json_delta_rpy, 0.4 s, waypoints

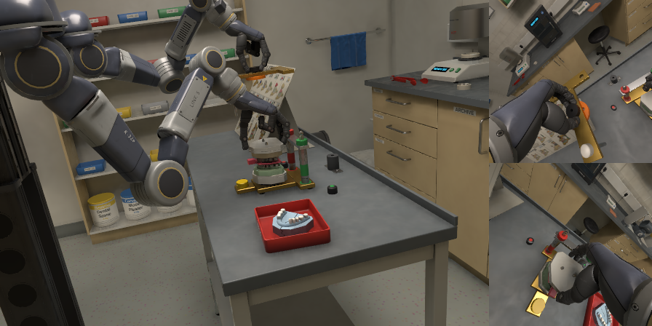R 499 8 126, 0 0 -100, 100 0 0, 83, tips 15 0 124, 24 97 126, 6 97 126, -10 42 56, -22 42 51. L 544 207 293, 0 0 -100, -100 2 0, 23, tips 15 -25 125, 24 -64 125, 6 -64 125, -10 -43 56, -22 -42 51. Base. Camera 285 -940 393, 16 94 -31, 97 -21 -13

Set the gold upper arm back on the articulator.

{"right": {"position": {"x": 17.5, "y": -13.9, "z": 50.0}, "grip": 0.96, "thumb": {"thumb_x": 0.0, "thumb_y": -6.0, "thumb_z": 0.0}, "index": {"index_x": 0.0, "index_y": 2.8, "index_z": 0.0}, "middle": {"middle_x": 0.0, "middle_y": 3.3, "middle_z": 0.0}, "ring": {"ring_x": 0.0, "ring_y": -1.0, "ring_z": 6.0}, "little": {"little_x": 1.2, "little_y": -2.7, "little_z": 6.8}}, "left": {"position": {"x": -5.2, "y": -24.5, "z": -10.0}, "rotation": {"roll": 0.3, "pitch": -0.1, "yaw": 0.0}, "grip": 0.10, "thumb": {"thumb_x": 1.7, "thumb_y": -19.0, "thumb_z": -5.0}, "index": {"index_x": -1.9, "index_y": 10.7, "index_z": -3.6}, "middle": {"middle_x": 0.1, "middle_y": 8.9, "middle_z": -3.8}, "ring": {"ring_x": -0.2, "ring_y": -0.3, "ring_z": -0.2}, "little": {"little_x": 0.7, "little_y": 0.9, "little_z": 0.6}}, "base": {"forward": 0.3, "left": 0.2, "turn_left": 0.0}}
